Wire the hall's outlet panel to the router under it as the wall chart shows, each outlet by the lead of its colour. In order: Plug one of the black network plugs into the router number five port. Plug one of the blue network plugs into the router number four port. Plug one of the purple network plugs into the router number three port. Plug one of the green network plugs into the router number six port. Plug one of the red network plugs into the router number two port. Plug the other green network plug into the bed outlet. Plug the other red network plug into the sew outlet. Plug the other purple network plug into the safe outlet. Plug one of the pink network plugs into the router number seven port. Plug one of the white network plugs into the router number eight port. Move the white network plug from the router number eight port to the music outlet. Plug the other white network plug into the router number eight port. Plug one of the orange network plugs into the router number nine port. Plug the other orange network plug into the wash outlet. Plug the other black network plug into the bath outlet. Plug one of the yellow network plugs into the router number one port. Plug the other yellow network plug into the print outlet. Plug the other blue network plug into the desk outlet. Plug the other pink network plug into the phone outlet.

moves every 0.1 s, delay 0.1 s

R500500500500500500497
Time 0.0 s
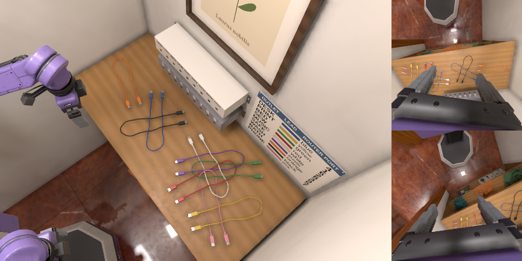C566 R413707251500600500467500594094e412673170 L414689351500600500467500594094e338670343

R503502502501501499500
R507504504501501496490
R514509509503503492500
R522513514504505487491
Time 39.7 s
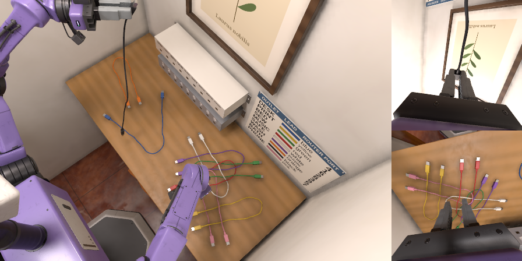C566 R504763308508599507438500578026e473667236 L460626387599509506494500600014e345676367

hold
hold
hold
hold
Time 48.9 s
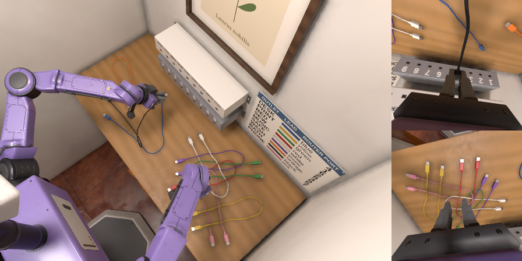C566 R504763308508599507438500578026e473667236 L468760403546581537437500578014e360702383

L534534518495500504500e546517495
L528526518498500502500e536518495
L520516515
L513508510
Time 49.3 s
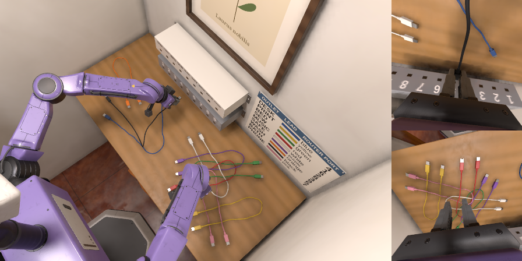C566 R504763308508599507438500578026e473667236 L481773408539587531437500578014e378707381

L507502506
hold
hold
hold
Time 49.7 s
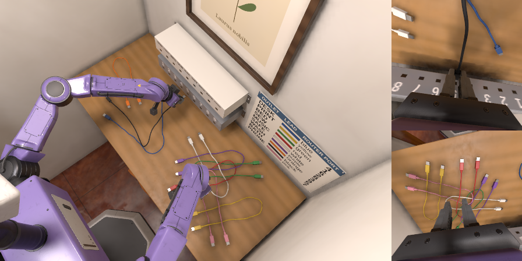C566 R504763308508599507438500578026e473667236 L484775411539587531437500578014e382710380

hold
hold
L500500500
hold
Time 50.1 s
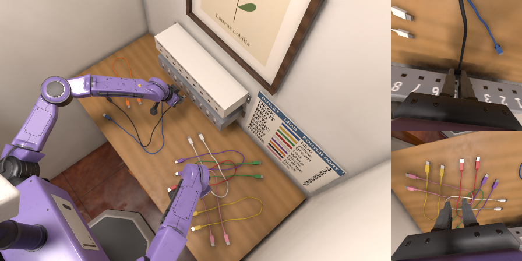C566 R504763308508599507438500578026e473667236 L484775411539587531437500578014e382710380

hold
hold
hold
hold
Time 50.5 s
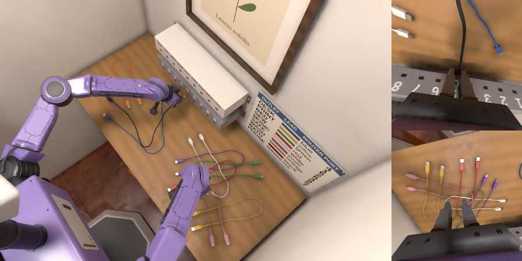C566 R504763308508599507438500578026e473667236 L484775411539587531437500578014e382710380

hold
L502499502
L504499504
L507499507
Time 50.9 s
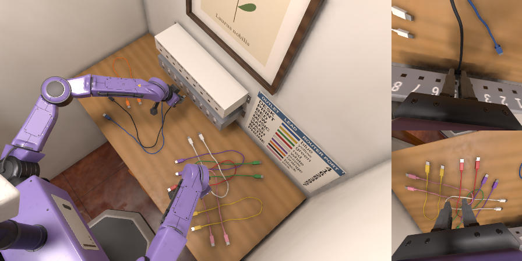C566 R504763308508599507438500578026e473667236 L484775411539587531437500578014e382710380

L509499509501500499500
L511499510
L512499510501499498500
L512500510
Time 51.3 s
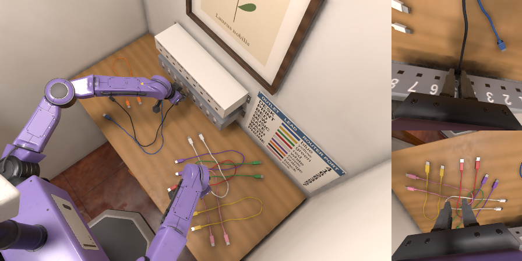C566 R504763308508599507438500578026e473667236 L487775414539586532437500578014e385711379

L513500511501500498500
L513500512502500498500
L512501511
L508500508
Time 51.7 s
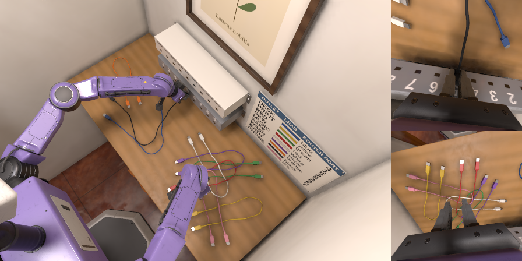C566 R503762308508599507438500578026e473667236 L489775416539587531437500578014e389713377

L505500505502500498500
L501500501501500499500
L498500498500500499500
L497500498
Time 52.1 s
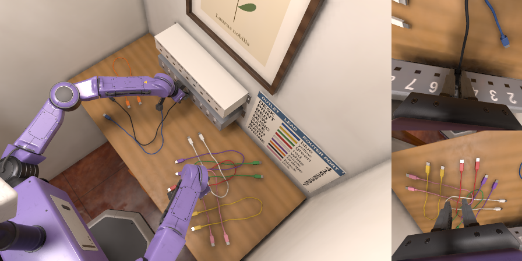C566 R504763308508599507438500578026e473667236 L490775416539587531437500578014e389712377

hold
hold
hold
L498500498500500501509
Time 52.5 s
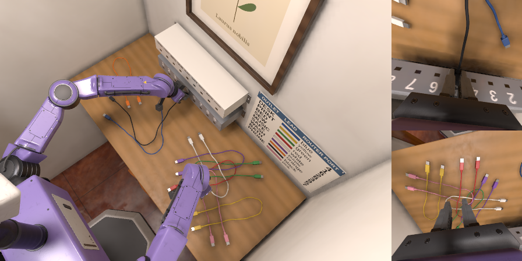C566 R504763308508599507438500578026e473667236 L490775416540586532437500578014e388711378

hold
L498500498499500501513
hold
L499498500
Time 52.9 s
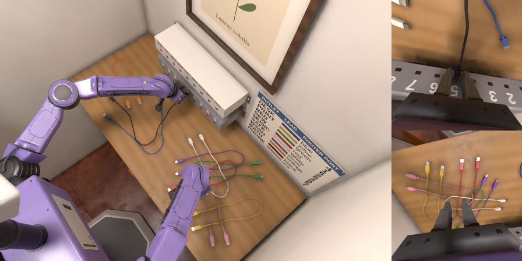C566 R504763308508599507438500578026e473667236 L489775415539587531437500578027e388711378

L498496499e496501502
L495491496
L489483491
L484475487
